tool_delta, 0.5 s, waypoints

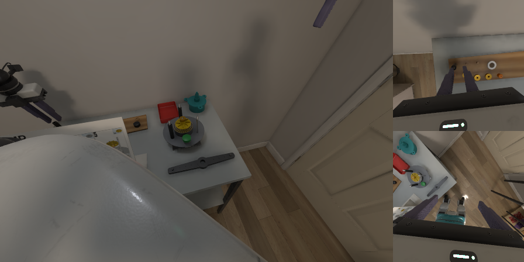R 237 29 206, 0 100 0, 82 0 -57, 128. L -654 407 441, -5 99 16, 94 -1 35, 28. Base. Head 35 48. Camera 1364, 0 74 67, 100 0 0

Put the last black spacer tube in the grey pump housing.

R500500500 L510485503501501499500 B500500500 E500500
